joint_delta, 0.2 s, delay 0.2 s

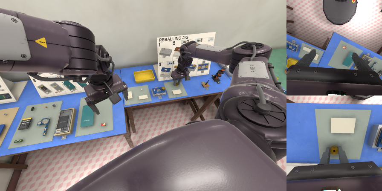R joints 72 68 -97 65 -66 3 103, 456 -540 20, 0 0 -100, 26 97 0, 24. L joints 150 -5 -127 111 -29 42 -151, 372 -53 278, 0 0 -100, 0 100 0, 110. Torso joints 764. Camera 117 -41 663, 48 -29 -82, -52 -85 0

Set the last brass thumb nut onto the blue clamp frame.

R516512507515479494500491 L500500500501500500500500
